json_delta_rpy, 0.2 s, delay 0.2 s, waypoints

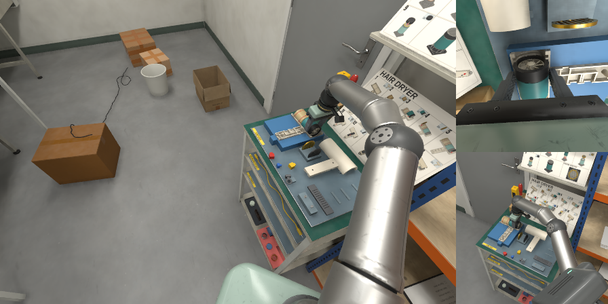R 762 86 887, 9 8 -99, -67 74 -1, 58. Camera 2 179 1546, 58 24 -78, 38 -92 0

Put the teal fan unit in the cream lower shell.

{"arm": {"position": {"x": 0.2, "y": 1.0, "z": -6.1}, "rotation": {"roll": 0.0, "pitch": 0.1, "yaw": -0.1}, "grip": 0.49}}
